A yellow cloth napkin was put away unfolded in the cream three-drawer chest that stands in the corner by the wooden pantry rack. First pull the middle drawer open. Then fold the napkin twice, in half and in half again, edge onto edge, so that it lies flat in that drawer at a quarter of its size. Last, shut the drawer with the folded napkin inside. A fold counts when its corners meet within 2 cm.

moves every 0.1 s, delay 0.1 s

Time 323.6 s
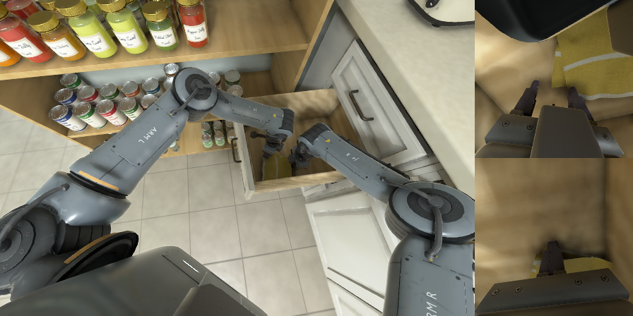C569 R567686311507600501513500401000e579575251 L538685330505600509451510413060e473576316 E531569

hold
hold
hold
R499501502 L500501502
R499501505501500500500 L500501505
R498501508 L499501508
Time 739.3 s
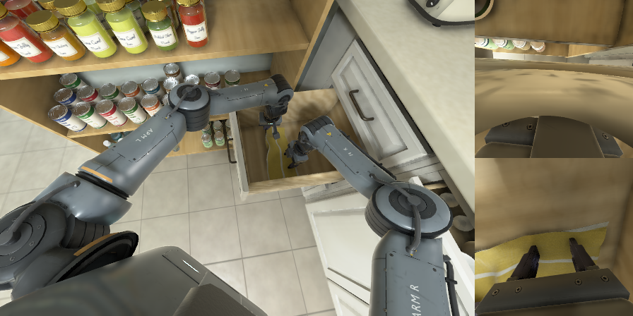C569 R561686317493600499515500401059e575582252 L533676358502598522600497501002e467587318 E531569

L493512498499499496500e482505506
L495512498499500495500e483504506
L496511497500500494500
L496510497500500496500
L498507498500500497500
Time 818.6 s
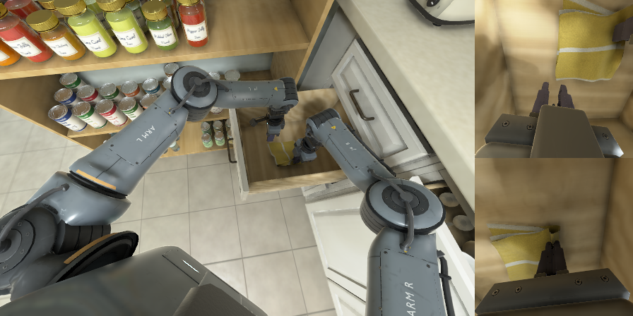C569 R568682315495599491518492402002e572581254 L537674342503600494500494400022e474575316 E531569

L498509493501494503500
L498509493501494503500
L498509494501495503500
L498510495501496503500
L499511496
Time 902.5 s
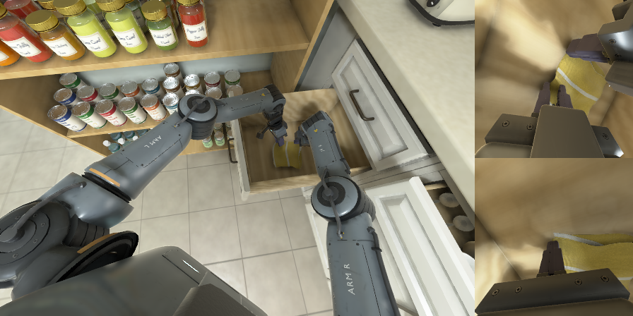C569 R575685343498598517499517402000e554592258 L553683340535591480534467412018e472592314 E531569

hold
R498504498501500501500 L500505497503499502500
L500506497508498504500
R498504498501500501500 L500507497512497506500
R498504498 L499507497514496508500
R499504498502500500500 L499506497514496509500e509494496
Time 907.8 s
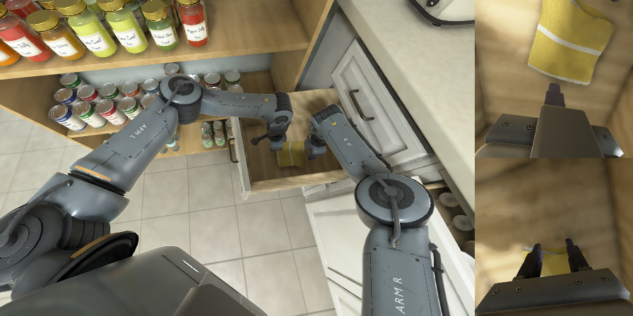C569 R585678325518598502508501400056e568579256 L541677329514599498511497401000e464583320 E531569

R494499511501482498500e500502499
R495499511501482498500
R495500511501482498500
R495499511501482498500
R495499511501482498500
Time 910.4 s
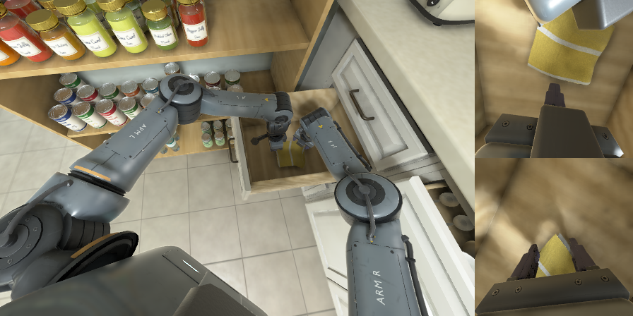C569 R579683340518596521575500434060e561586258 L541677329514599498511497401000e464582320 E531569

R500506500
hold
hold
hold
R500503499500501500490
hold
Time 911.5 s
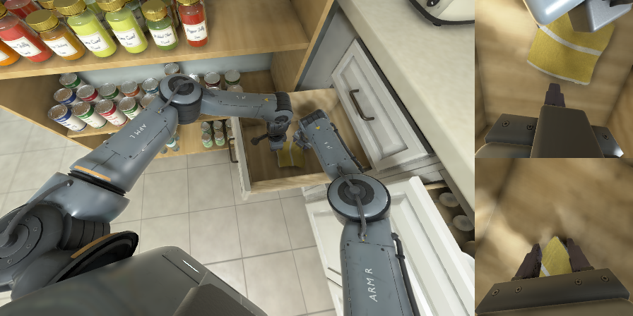C569 R579685340518596521573501431050e560587258 L541677329514599498511497401000e463582320 E531569

R500503498500502499500
hold
R500503498499501500500
hold
R500503498500501500500
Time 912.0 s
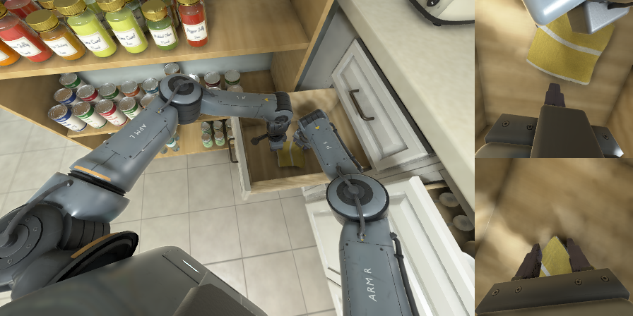C569 R579685340519596520571501430050e558588258 L541677329514599498511497401000e463582320 E531569

hold
hold
R500501498
R500498498499500500520
R501494500500499500500
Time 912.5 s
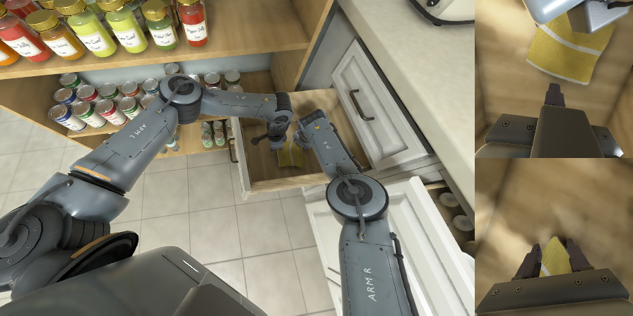C569 R579684340519596520571501429050e559587258 L541677329514599498511497401000e463582320 E531569

R502490502500497500500
R503489502500495500500
R503489502500492500500
R502493502500488500500
R501496502500485500500e512496495
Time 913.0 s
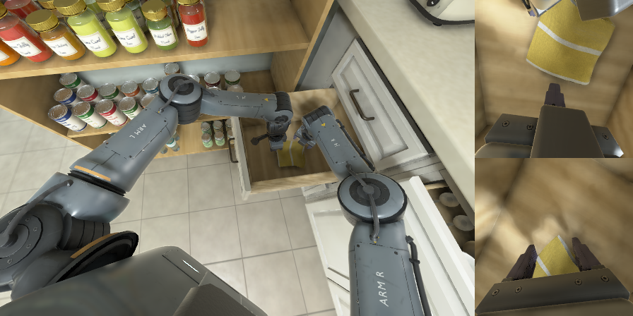C569 R580679341517596522578501437070e565581257 L541677329514599498511497401000e463582320 E531569

R500497502500486500500e510500496
R501498501500489500500 Le502496500
R500499501500493500500
hold
hold
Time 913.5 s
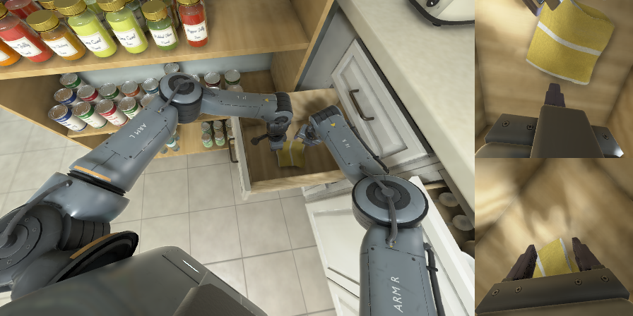C569 R580678342512596525589500454070e568581256 L542677329514599498511497401000e464582320 E531569

hold
R500501500500502500485
R500502501500504500500
R499504501500505500500
R498504500500505500500
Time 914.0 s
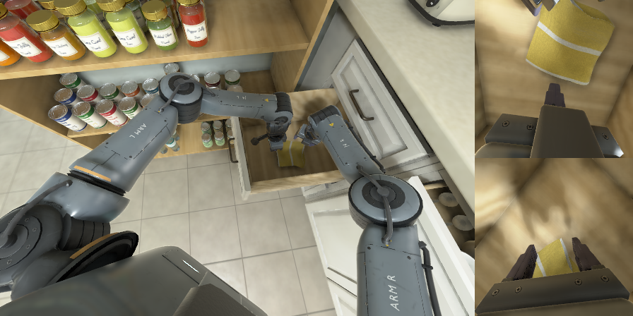C569 R580680342514596524586501449067e566583257 L541677329514599498511497401000e464582320 E531569

R498504500500505500500
R499505501500506500500
R500508501
R499509500
R500510500
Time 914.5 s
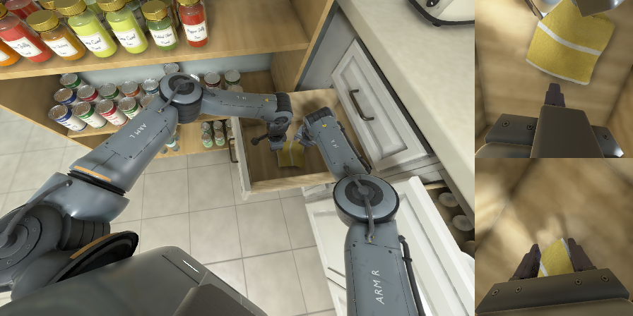C569 R580683342515596523583501444055e561587258 L541677329514599498511497401000e464582320 E531569

R501510500
hold
R500503500500501500490
R500503499
R499503498500501500500
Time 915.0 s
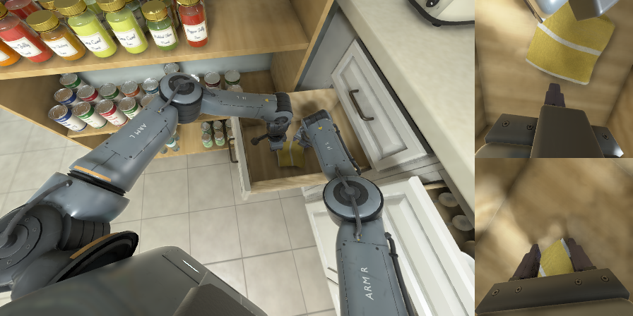C569 R580685343515596523582501443048e558589258 L541677329514599498511497401000e464582320 E531569

R500503498
R500503498499502500500
hold
R500503498500502499500
hold
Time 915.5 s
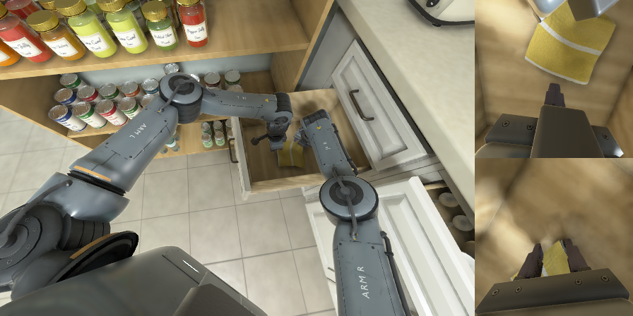C569 R580685342516596523580501441045e557590258 L541677329514599498511497401000e464582320 E531569

R500503498500501500500
hold
hold
R500501499
R500498499500500500540
R500494499500499500500
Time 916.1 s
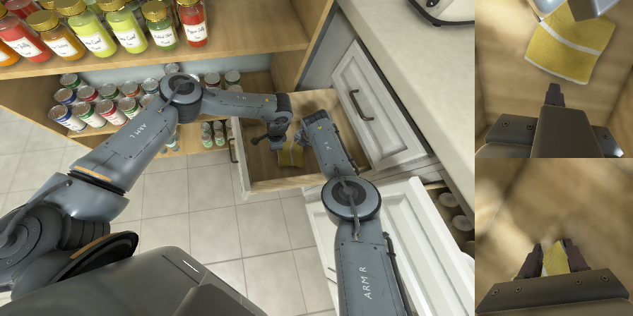C569 R580685342516596523580501440045e558589258 L541677329514599498511497401000e464582320 E531569

R501490500500498499500
R501489501500495499500
R500489502500492500500
R500492501500489500500
R499494502500486500500
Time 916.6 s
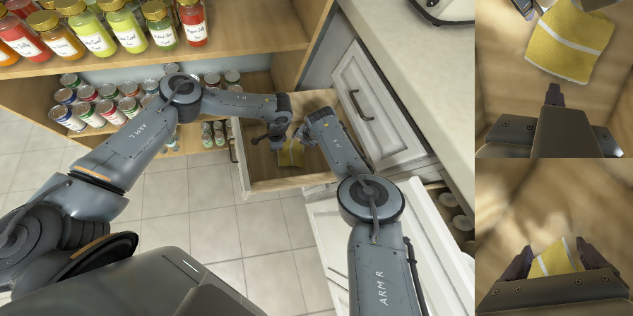C569 R580679343514596525587500450085e565583257 L541677329514599498511497401000e464582320 E531569

R499496501500486500500
R499496501500489500500
R500498501500494500500
hold
hold
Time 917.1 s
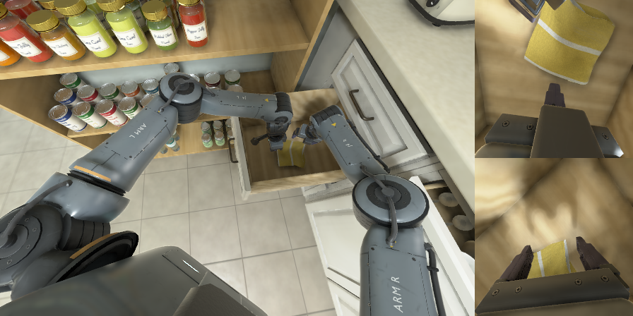C569 R580678343510596526594500465085e568581256 L541677329514599498511497401000e464582320 E531569

hold
R500500498499503501460 L501500500
R501500497499507501460 L502500500
R502500495499511501460 L504500501501500499500
R503500493499515502500 L505500501
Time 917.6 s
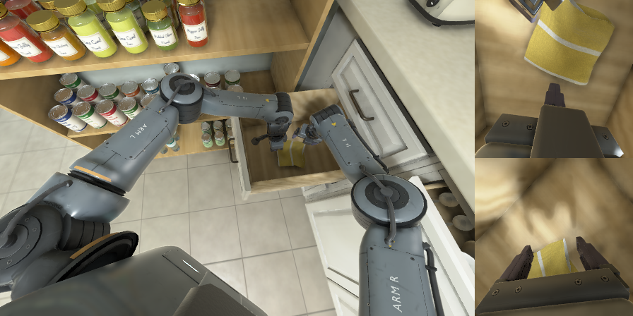C569 R580678342511596524590501456078e567581256 L542677329515599499511497401000e464582320 E531569

R503500491499517502460 L506501501500500499500
R503500491499517502460 L506501501
R503499492499517502460 L506500501500500499500
R503499492499517502460 L506500501
R503500492499517502460 L506500501500500499500
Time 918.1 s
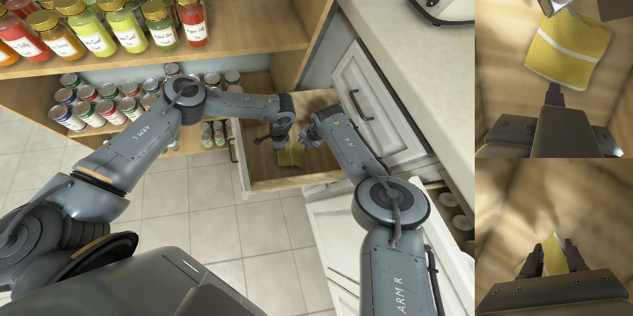C569 R582678337514597519571503429028e568582256 L546678329516599499511497401000e467582319 E531569

R503500492499517502472 L506500501500500498500
R502500492499517502500 L506500501
R502499492499517502500 L505501502501500499500
R502499491499517502500 L506501501
R503500491499517502500 L506500501500500499500
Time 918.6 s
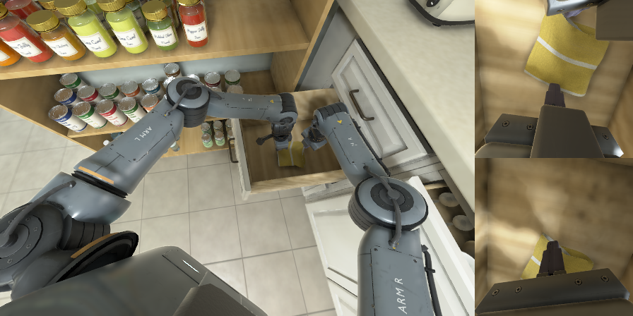C569 R583677333515598512543504410000e568583256 L549678330518598500511498401000e468583318 E531569

R503500491499517502500 L506500501500500498500
R502500492499517502500 L505500501
R502499492499517502500 L505500501500500499500
R502499492499517502500 L507500501500500499500
R503500492499517503500 L506501501500500499500
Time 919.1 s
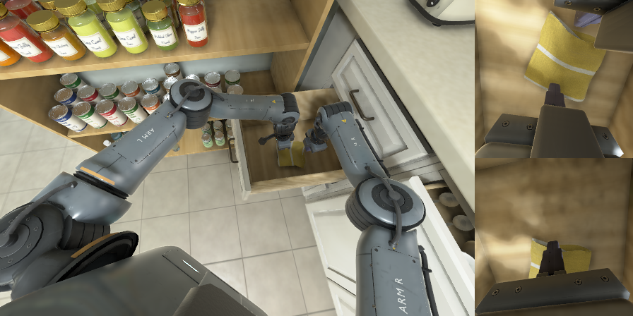C569 R585677328514599506511504401000e568584256 L552678331521598500510497401000e470583317 E531569

R502501492499517503500 L505501501500500499500
R500503492499514502500 L504501501500500499500
R500506494499510501500 L504500500
R500510496499506501500
R498513497 L501500500
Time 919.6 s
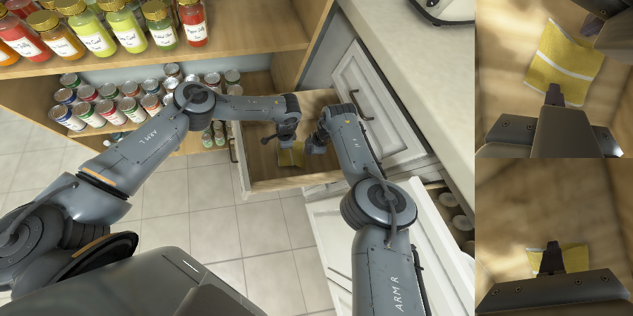C569 R585680325511599501488502401000e565587256 L555678331522598499510497401000e472584316 E531569

R498512498499501500500e492506501
R500507499e492503502
R500502500e497501501
R501501500e500501500
Re500501500
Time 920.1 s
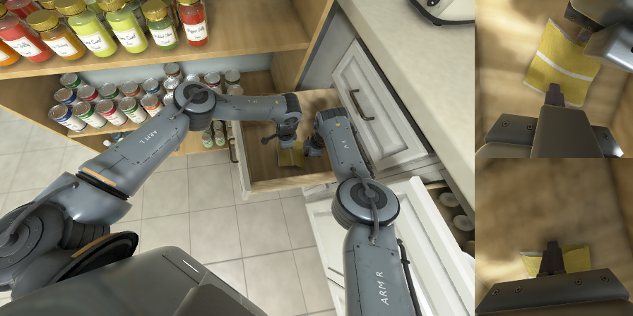C569 R585683324511599500487501401000e562589257 L555678331522598500510497401000e472584316 E531569

hold
hold
R499501500 L500503501
R499503500 L500507500
R500504500500500501500 L500511499
R499504500 L500512500
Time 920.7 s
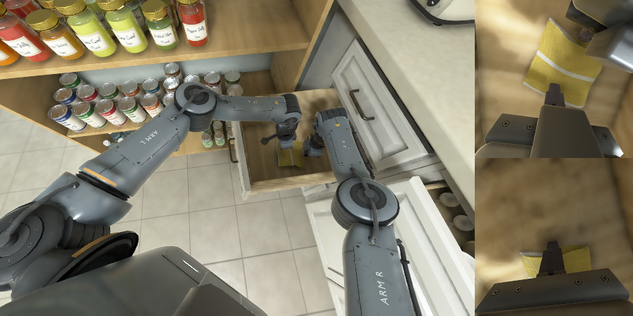C569 R585684324511599500487501401000e561590257 L555680331522598499510497401000e472585315 E531569

R498504500 L500512501
R499504500 L500511500
R500503500 L500507499
R501502500e502499499 L500503500
R503502500500500499500e504498499
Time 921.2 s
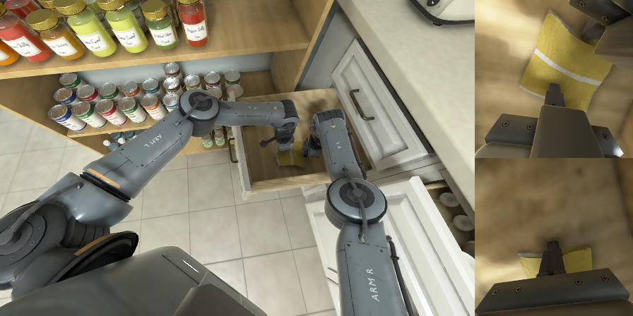C569 R584685324510599500487501401000e560591257 L554685331522598500510497401000e473588314 E531569

R505502500501500498500e502501500
R505502500e502501499
R504502500500500499500e502499500 L500502499
Re501499500
R501502499500500499500
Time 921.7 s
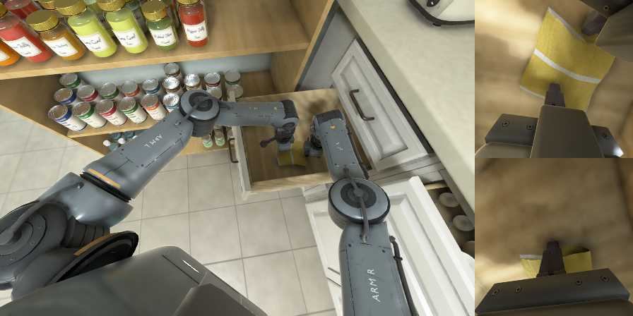C569 R586685325512599501487502401000e561590257 L554685331522598500510497401000e473588314 E531569

L500502499500500499500
hold
hold
L500498499
L499494499
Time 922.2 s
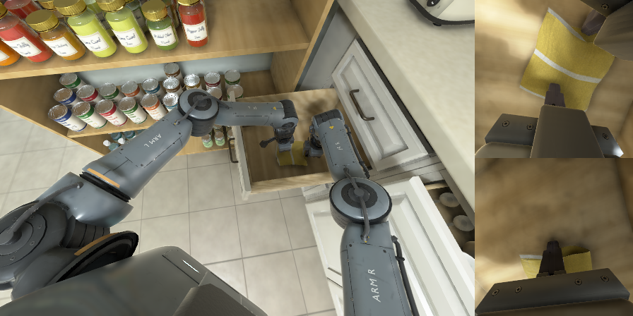C569 R586685325513599501487502401000e561590257 L554685331523597500510497401000e472588314 E531569

L500490500
L499487500
R501501499 L499487500
R500500499 L499489500
R501496499 L499493499
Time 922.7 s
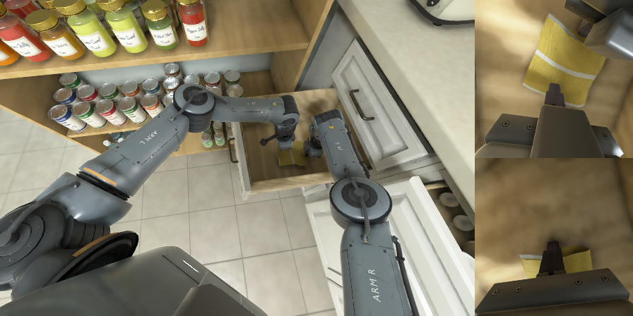C569 R586685325513599501487502401000e562589257 L554679331523597500511497401000e471585316 E531569

R502492499 L497497498500500501500
R505490499500500499500 L491496495500500503500
R508490499500500498500 L485494492500500504500e492491505
R508491499500500498500 L484494492499500503500
R505494499500500498500 L487496493499500503500
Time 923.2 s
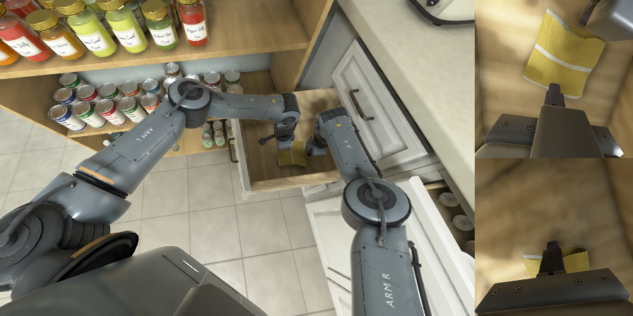C569 R589681324515599501487503401000e566585256 L549676328519598500511498401000e467582319 E531569

R503497499 L493498496
hold
hold
L500500500
hold
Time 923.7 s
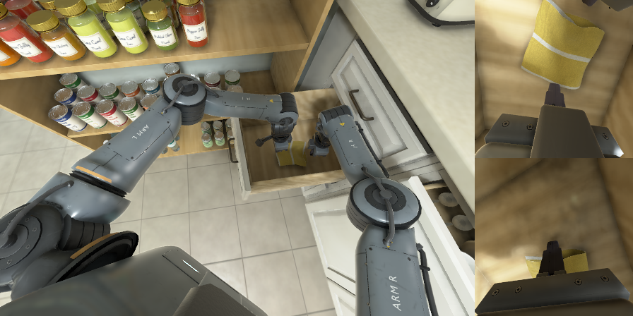C569 R590680324516599501487503401000e568585256 L547675327517599499511497401000e466582319 E531569

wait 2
R500500501e496507500
Re494510500
Re495509500
Re495507499
hold
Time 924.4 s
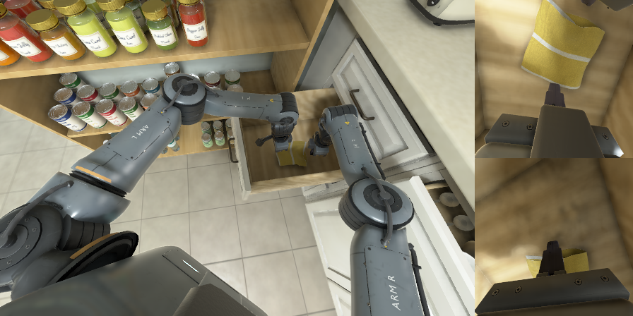C569 R590679324516599501487503401000e565588256 L547675327517599499511497401000e466581319 E531569

hold
Re500506498
hold
Re508507495
R503496502501499500500 L508499498 B500500500
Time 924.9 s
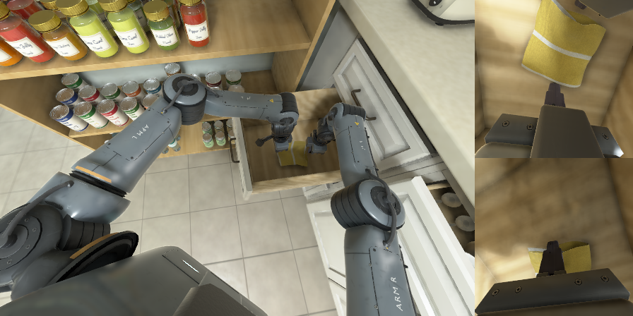C569 R588679326516599502488504401000e565589256 L546675327517599499511497401000e467581319 E531569

hold
hold
hold
L502499501
hold
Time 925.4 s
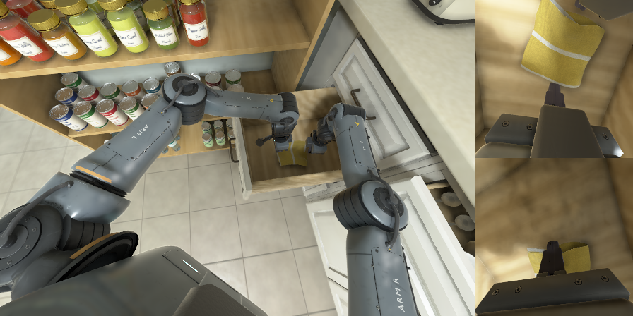C569 R587679326516599503489505401000e566589256 L547675327517599499511497401000e467581319 E531569

hold
hold
R503498502e497494504
Re499492503
Re502493501
Re504493501
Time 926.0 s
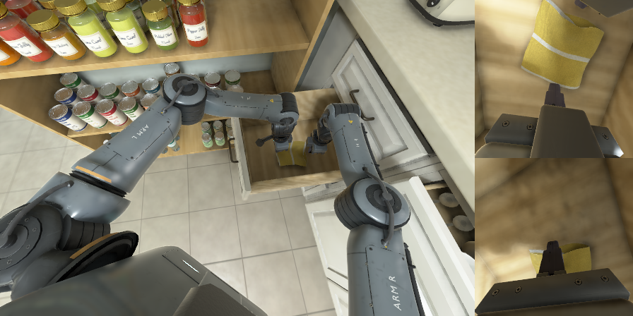C569 R588678327516599503489505401000e565587256 L547675327517599499511497401000e466581319 E531569

Re505491501
Re505490501
Re504488502
Re503487502
Re502487503
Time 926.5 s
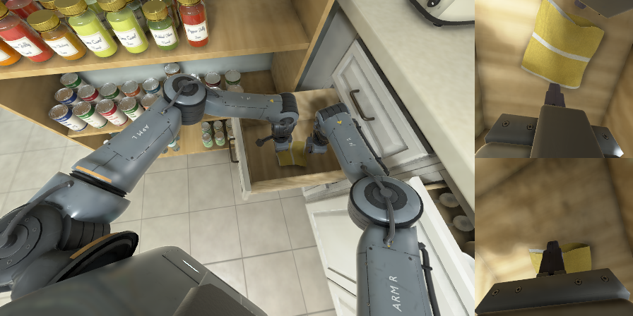C569 R588678326516599503489505401000e567581256 L547675327517599499511497401000e466581319 E531569

Re501487503
R500500500500500500500
hold
hold
R497500501500498500500 L500500502500503500500
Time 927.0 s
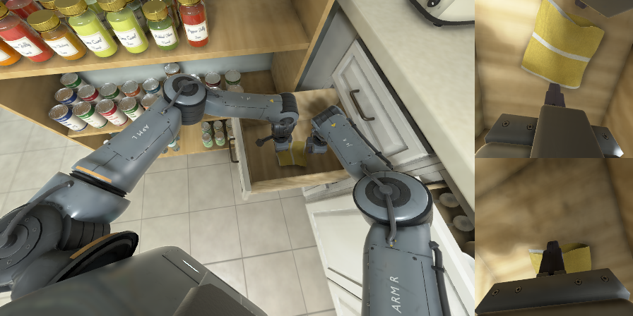C569 R588678326516599503489505401000e567577257 L547675327517599499511497401000e466581319 E531569

R495499503499495501500 L500500504501506500500
R493498506499492501500 L501500507502510499500
R493498508500489500540e494504503 L501500509502513499500
R495499508500488498540e493507502 L502500510503515498500
R496500508500487497540e492507503 L505501510503517497500
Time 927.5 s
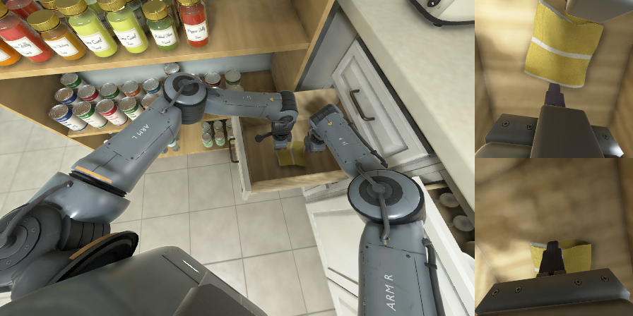C569 R585678329515599504503504400000e564579258 L547675330518598499493500400000e467580319 E531569

R497501508500487496540e492506502 L505501510503517497500
R498501509500487496540e492505501 L506501509504516497500
R498502509500486496533e493505500 L506501509504516497500
R497501508501486496500e496504502 L505501509503517497500
R498501508501487496500e497504501 L505501510503517497500
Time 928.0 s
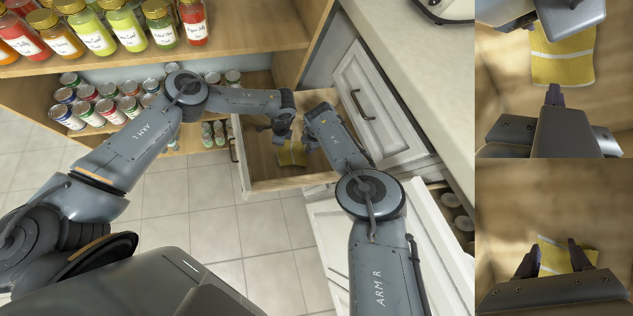C569 R583678334521597510531503405065e560582259 L551676336524597498459508409000e468578319 E531569

R499501509501487496500e497505501 L506502509504516497500
R498502508500487496500e495506501 L505502508504516498500
R497502508500489496500e494505500 L505501508503515498500
R497505507501491497500e494508501 L505502509503512498500
R498506506501494499500e493508500 L504503508503509498500
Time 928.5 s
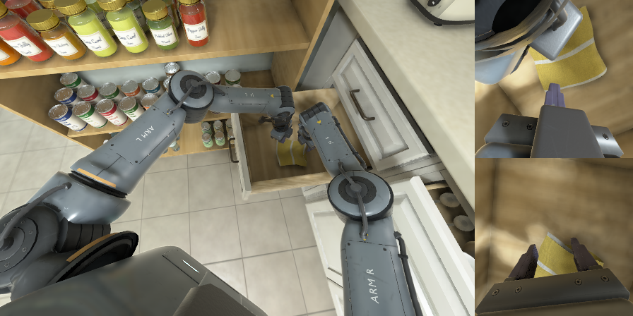C569 R581679339525596516552500414065e557585259 L554676341527596497435516425000e471578317 E531569

R499505503500497499500e491506501 L503504505503506498500
R499504502e491506501 L501504503
hold
L500500500500500500500
R501500500
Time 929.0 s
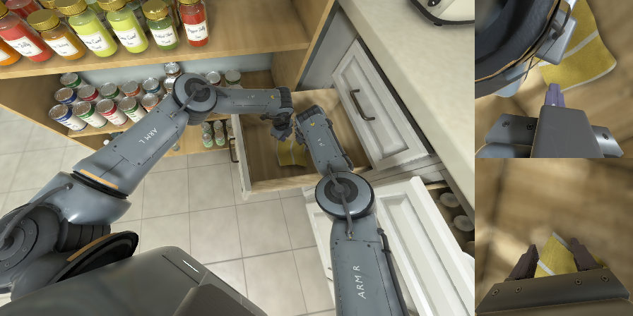C569 R581681340525595516554500416065e554587259 L554678342529596498432519430000e472579317 E531569

hold
hold
hold
R500500500500501500494 L500500500499497500540
L500500499497493499540
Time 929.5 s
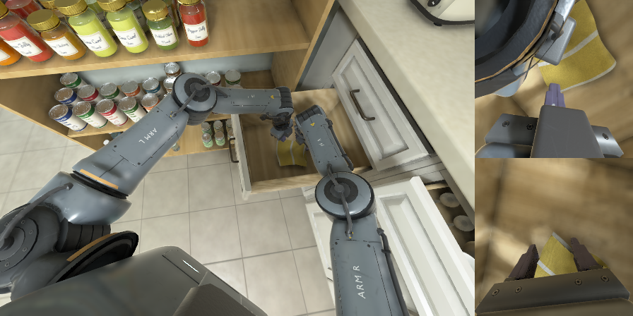C569 R581681340525595516554500416065e554588259 L554678342529596498432519429000e472579317 E531569

R500500499500501500500 L500500498495488499540
R501500499 L500500498493485499540
R501500499500501500500 L501500497493484498540
R501500499500502500500 L500500497493484498538
R500500499 L499500498493484498500
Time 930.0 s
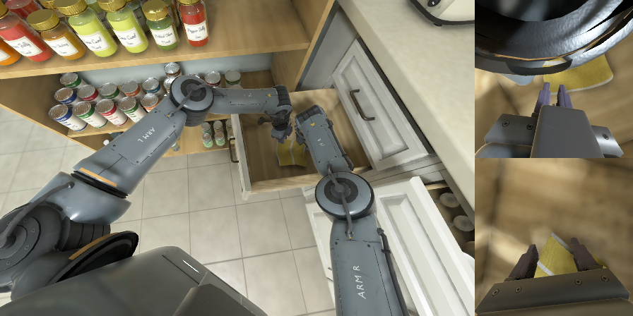C569 R582681339526595516551500414059e554588259 L554678341533594495456510411039e468582318 E531569

R500501499500501500500 L500500497493484498500
R501501499500502500500 L500501498493485498500
R501503499 L501502498494487499500
R500506499 L500505499496492499500
R500509499 L500507499
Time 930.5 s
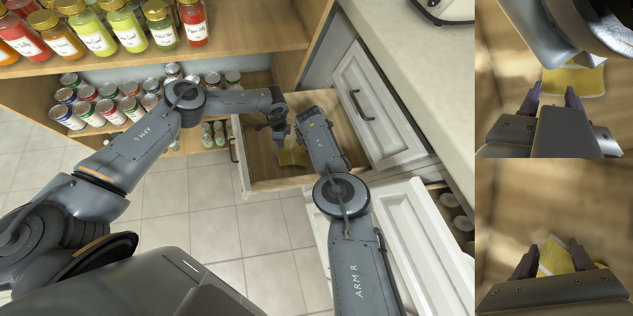C569 R582683339526595515550500413059e553590259 L555679340537593493479501402048e465586319 E531569

R500508500 L499508500500499500500
R499506500 L500505500
L501502500
hold
hold
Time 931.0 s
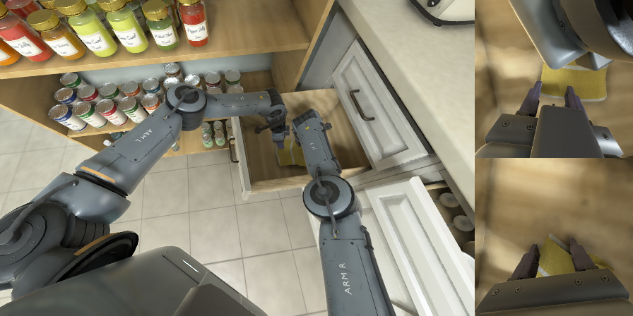C569 R582685339526595515550500413059e550593259 L555681340537593493480501402048e465588318 E531569

hold
L499503500500499500500
L499505500500498500500
L499508499500496500500
L499509498500495500500
L499507498
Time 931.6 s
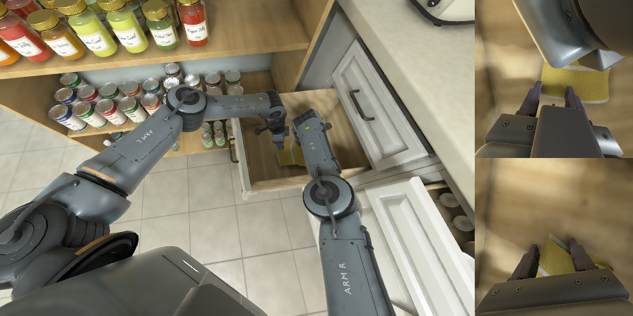C569 R582685339526595515550500413059e550593259 L555684340537593495485501401048e464590318 E531569

L499503499500499500500
L499503499500499500500
R499504498
hold
L499503499500500500490
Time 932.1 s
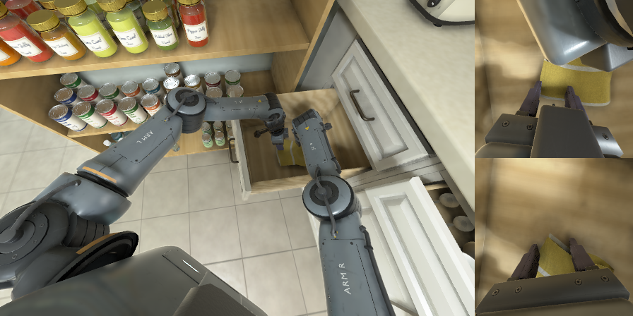C569 R582685339526595515550500413059e549593259 L554684339538593495487500401048e464590318 E531569

L499503499500500500490
L499503499500500500490
hold
L499503500501500500497
hold
hold
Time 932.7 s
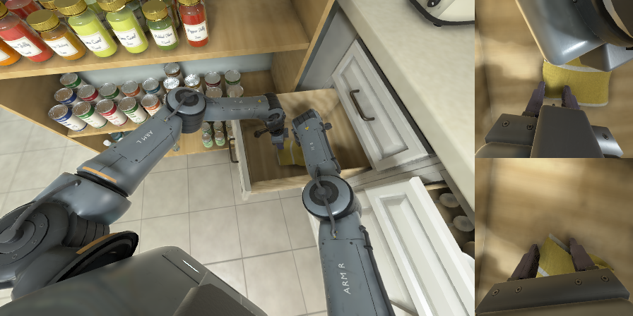C569 R582685339526595515550500413059e549593259 L554684339538592495487500401036e464590318 E531569

L499503498
L499503496
L499503496
L499503495
hold
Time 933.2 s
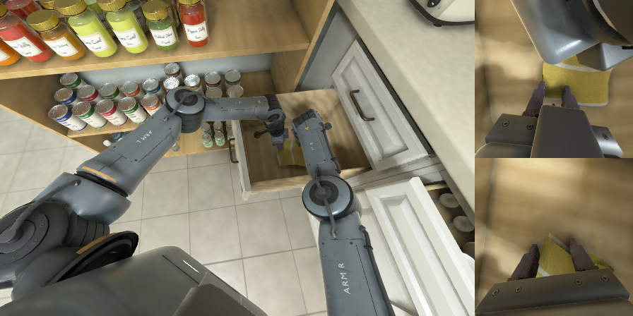C569 R582685339526595515550500413059e549593259 L554684338538592496487501401036e463590318 E531569

hold
hold
L498503498499500501490
L498503498499500501490e502497499
L499503498500500500490
hold
